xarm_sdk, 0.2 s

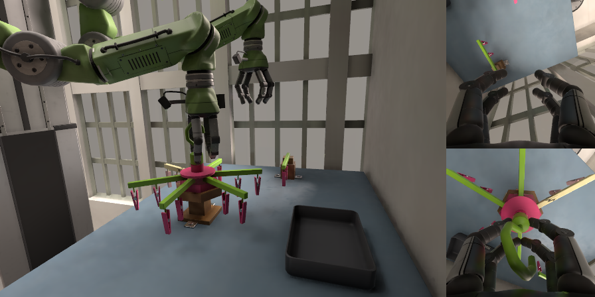R 471 164 147, 0 0 -100, -76 65 0, 23, tips 19 -20 146, 18 19 146, -18 7 142, -18 -7 142. L 431 478 258, 0 0 -100, -98 17 0, 45, tips 18 31 147, 18 -30 146, -18 -30 146, -18 30 146. Base. Camera 837 -264 283, -57 79 -21, 81 58 -5
right.set_servo_cartesian([471.3, 163.9, 147.4, 180.0, -0.2, -130.3])
right.set_gripper_position(156)
right.move_thumb(19.0, -19.7, 146.4)
right.move_index(18.4, 19.4, 146.2)
right.move_middle(-18.4, 6.6, 142.1)
right.move_ring(-18.4, -6.7, 142.3)
left.set_servo_cartesian([431.4, 477.6, 258.0, 179.9, 0.0, -100.1])
left.set_gripper_position(304)
left.move_thumb(18.4, 30.6, 146.5)
left.move_index(18.4, -30.4, 146.4)
left.move_middle(-18.4, -30.4, 146.4)
left.move_ring(-18.4, 30.4, 146.4)
base.move(0.0, 0.0, 0.0)

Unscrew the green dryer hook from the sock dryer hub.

right.set_servo_cartesian([462.9, 168.0, 147.8, 180.2, 0.2, -100.3])
right.set_gripper_position(55)
right.move_thumb(18.8, -8.8, 142.8)
right.move_index(18.4, 4.0, 140.8)
right.move_middle(-18.4, 4.1, 141.1)
right.move_ring(-18.4, -5.0, 140.5)
left.set_servo_cartesian([431.6, 477.5, 258.1, 179.9, 0.0, -100.1])
left.set_gripper_position(303)
left.move_thumb(18.4, 30.5, 146.5)
left.move_index(18.4, -30.8, 146.4)
left.move_middle(-18.4, -30.8, 146.4)
left.move_ring(-18.4, 30.8, 146.4)
base.move(-0.1, -0.1, 0.0)
